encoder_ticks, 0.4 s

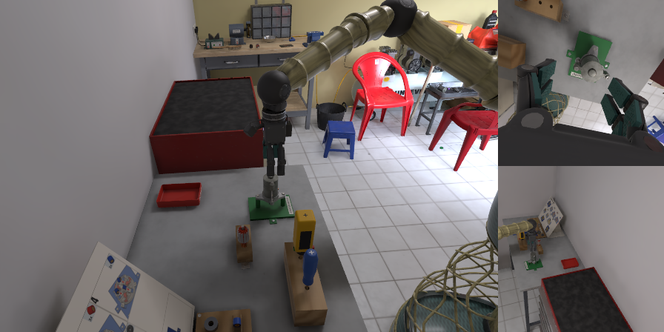R joints 122 17 55 82 -54 -74 33, 829 -8 205, -1 1 -100, 29 -96 -1, 84. Torso joints 573. Camera 729 698 695, 20 -79 -57, -98 -22 -4
3437,2246,2678,2985,1428,1210,2429,84,573

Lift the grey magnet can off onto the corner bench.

3421,2259,2664,2985,1411,1225,2416,84,573
